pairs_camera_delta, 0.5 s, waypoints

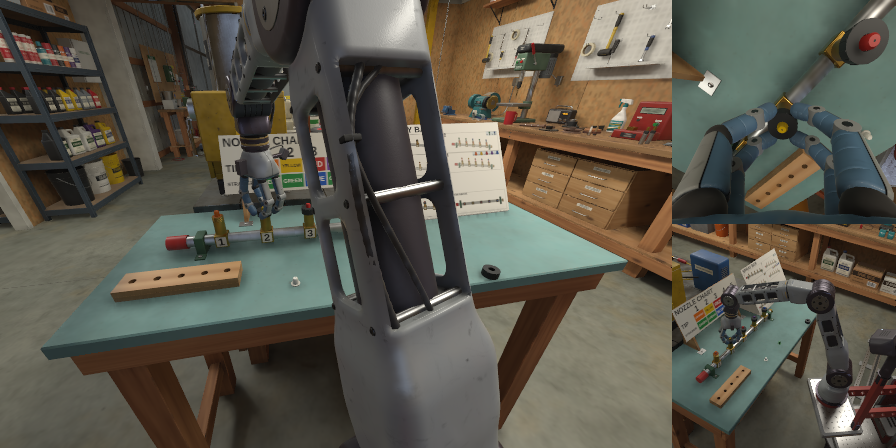R -177 -36 642, -2 86 51, 81 31 -50, 14, tips 19 -15 145, 18 15 145, -18 14 145, -18 -16 146. Base. Head -47 27. Camera 366, 0 -89 -46

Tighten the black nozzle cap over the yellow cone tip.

position x=+1 y=+0 z=+2 rotation rx=-0.4 ry=-54.4 rz=-28.6 grip=+13 thumb thumb_x=-1 thumb_y=-7 thumb_z=+2 index index_x=+0 index_y=+6 index_z=+1 middle middle_x=+0 middle_y=+8 middle_z=+2 ring ring_x=+0 ring_y=-5 ring_z=+1
